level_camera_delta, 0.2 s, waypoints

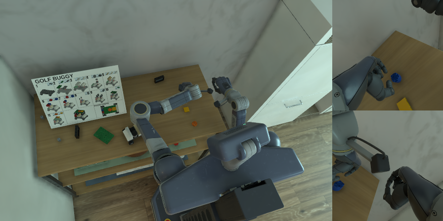R 372 1118 772, -14 87 48, -32 -50 80, 0, tips 17 40 106, 20 51 108, 7 44 67, -10 42 60, -22 40 55. L 229 1219 763, 0 100 -1, 11 -1 -99, 12, tips 18 -28 107, 17 -66 108, 7 -44 74, -10 -40 66, -22 -39 59. Base. Camera 1268, 8 88 47, 100 -9 0

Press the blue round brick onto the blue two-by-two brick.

R500500500500500500500t500502500i499499499m500500500r500500500l501500500 L504512505501501500500t500500500i500500500m500500499r500500500l500500500 B500500500
